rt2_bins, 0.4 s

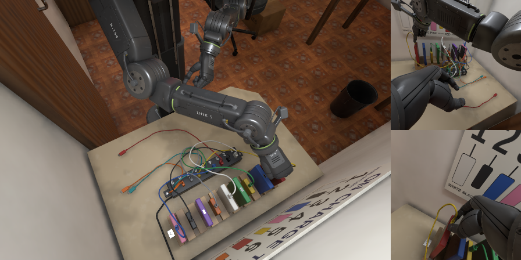R 677 -56 190, 8 29 -95, 99 -11 5, 0, tips 14 31 104, 14 49 104, 6 38 53, -9 36 47, -18 35 43. L 311 -116 205, -19 -73 -66, -98 17 10, 10, tips 12 -23 104, 13 -56 105, 5 -36 62, -8 -34 55, -18 -33 50. Base. Camera 671 -340 759, -35 25 -90, 57 82 1

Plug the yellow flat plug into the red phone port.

0 128 127 126 128 128 130 254 128 129 127 128 127 126 128 128 128 128 128 128 128 128 128 128 128 128 128 128 128 221 128 128 128 128 128 128 128 128 128 128 128 128 128 128 128 128 128 128
